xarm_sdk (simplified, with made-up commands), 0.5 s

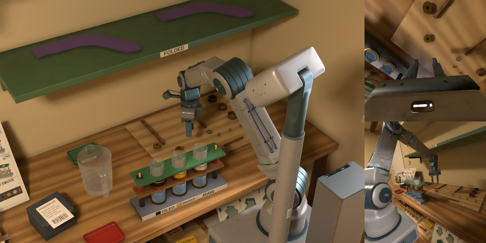R 542 47 128, 0 0 -100, 75 -66 0, 36. Base. Camera -764 872 1328, 68 -41 -60, -53 -85 -1
arm.set_servo_cartesian([542.3, 47.2, 128.0, 180.0, 0.1, 48.4])
arm.set_gripper_position(278)
base.move(0.0, 0.0, 0.0)

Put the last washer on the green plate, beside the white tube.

arm.set_servo_cartesian([595.7, -53.9, 74.7, 179.5, 0.1, 41.1])
